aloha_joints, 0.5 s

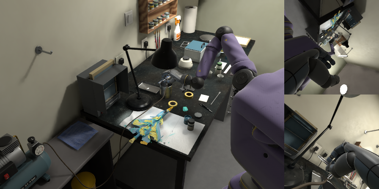R joints 50 121 -82 141 -10 -87 138, 326 -632 161, 37 -63 -68, 25 -64 73, 4, tips 17 31 105, 26 50 106, 7 50 106. L joints 78 32 -60 57 -4 100 -82, 578 173 294, -23 -46 86, 45 73 52, 31, tips 16 -17 105, 26 -63 107, 7 -63 107. Torso joints 205. Camera 905 391 891, -32 -75 -58, -91 40 -2
[1.367, 0.566, -1.040, 0.990, -0.064, 1.744, -1.430, 0.37, 0.016, -0.017, 0.105, 0.026, -0.063, 0.107, 0.007, -0.063, 0.107, 0.873, 2.112, -1.427, 2.460, -0.180, -1.525, 2.412, 0.04, 0.017, 0.031, 0.105, 0.026, 0.050, 0.106, 0.007, 0.050, 0.106, 0.205]

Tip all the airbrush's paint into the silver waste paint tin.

[1.367, 0.566, -1.040, 0.990, -0.064, 1.744, -1.430, 0.38, 0.016, -0.017, 0.105, 0.026, -0.064, 0.107, 0.007, -0.064, 0.107, 0.910, 2.181, -1.278, 2.413, 0.295, -1.221, 2.249, 0.00, 0.021, 0.065, 0.086, 0.026, 0.026, 0.090, 0.007, 0.036, 0.100, 0.205]
